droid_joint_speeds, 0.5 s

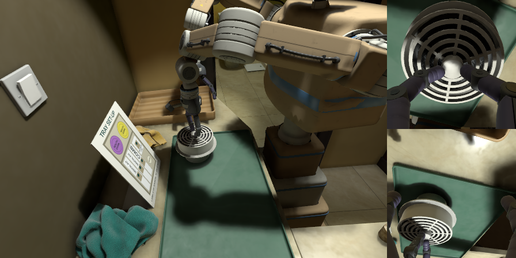R joints 122 19 -126 104 -43 26 -12, 388 -120 154, -4 26 -96, -99 -17 0, 124, tips 0 -71 146, 0 70 147. L joints 110 -6 -115 75 -69 24 -79, 419 58 124, 0 1 -100, 34 -94 0, 17, tips 0 18 144, 0 -16 145. Torso joints 505. Base. Camera 408 677 597, 2 -80 -60, -99 5 -10

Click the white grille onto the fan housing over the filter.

[0.00, 0.00, 0.00, 0.01, 0.00, 0.00, 0.00, 0.02, 0.000, 0.000, 0.000, 0.000, 0.000, 0.000, -0.02, 0.00, 0.00, 0.00, 0.01, -0.02, 0.01, 0.73, 0.000, 0.003, -0.001, 0.000, -0.003, 0.000, 0.000, 0.000, 0.000, 0.000]
